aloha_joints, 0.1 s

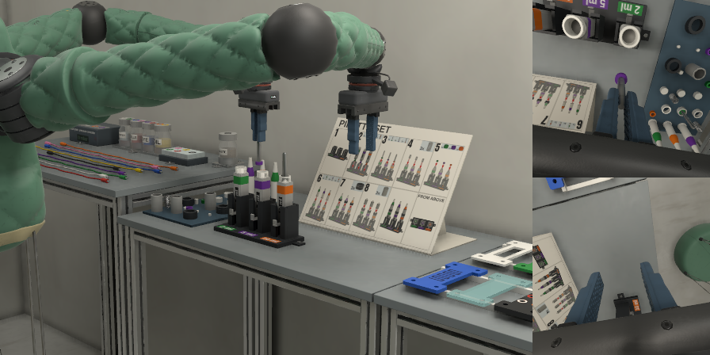R joints 123 66 -122 106 -79 85 -58, 726 -466 274, 0 0 -100, -100 -7 0, 46. L joints 103 23 -104 92 101 -81 67, 812 -24 233, 1 0 -100, 0 100 0, 9. Torso joints 707. Camera -619 -1731 591, 64 74 -20, 76 -65 0
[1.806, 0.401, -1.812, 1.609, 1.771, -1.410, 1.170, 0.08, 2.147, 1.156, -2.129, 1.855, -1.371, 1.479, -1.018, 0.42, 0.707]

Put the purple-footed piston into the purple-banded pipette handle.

[1.831, 0.352, -1.804, 1.642, 1.797, -1.407, 1.246, 0.00, 2.147, 1.156, -2.129, 1.855, -1.370, 1.479, -1.018, 0.42, 0.707]
